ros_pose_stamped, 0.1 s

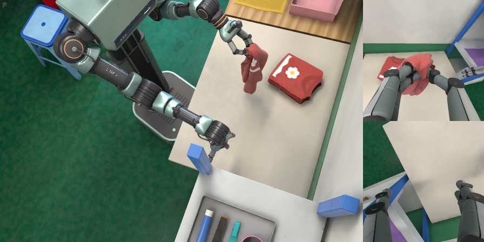R 608 -131 239, 0 0 -100, 0 100 0, 126, tips 0 -75 146, 12 74 147, -12 74 147. L 488 217 421, 82 -2 -57, 8 -99 15, 0, tips 0 7 143, 12 -8 145, -12 -9 145. Base. Camera 875 -342 1695, -31 13 -94, 76 63 -16
right_pose: {position: {x: 0.6085, y: -0.1314, z: 0.2393}, orientation: {x: 0.000, y: -1.000, z: 0.000, w: 0.002}}
right_gripper: {position: 0.1261}
right_thumb: {thumb_x: 0.0000, thumb_y: -0.0749, thumb_z: 0.1456}
right_index: {index_x: 0.0115, index_y: 0.0736, index_z: 0.1467}
right_middle: {middle_x: -0.0115, middle_y: 0.0736, middle_z: 0.1467}
left_pose: {position: {x: 0.4876, y: 0.2168, z: 0.4214}, orientation: {x: 0.882, y: 0.070, z: 0.463, w: 0.048}}
left_gripper: {position: 0.0000}
left_thumb: {thumb_x: 0.0000, thumb_y: 0.0067, thumb_z: 0.1427}
left_index: {index_x: 0.0115, index_y: -0.0078, index_z: 0.1447}
left_middle: {middle_x: -0.0115, middle_y: -0.0085, middle_z: 0.1450}
base: {forward: 0.0000, left: 0.0000, turn_left: 0.000}

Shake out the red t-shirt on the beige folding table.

right_pose: {position: {x: 0.6072, y: -0.1312, z: 0.2400}, orientation: {x: 0.000, y: -1.000, z: 0.000, w: 0.002}}
left_pose: {position: {x: 0.4860, y: 0.2169, z: 0.4221}, orientation: {x: 0.882, y: 0.070, z: 0.464, w: 0.048}}
left_thumb: {thumb_x: 0.0000, thumb_y: -0.0114, thumb_z: 0.1324}
left_index: {index_x: 0.0115, index_y: 0.0064, index_z: 0.1377}
left_middle: {middle_x: -0.0115, middle_y: 0.0063, middle_z: 0.1378}
base: {forward: -0.0002, left: 0.0000, turn_left: 0.000}
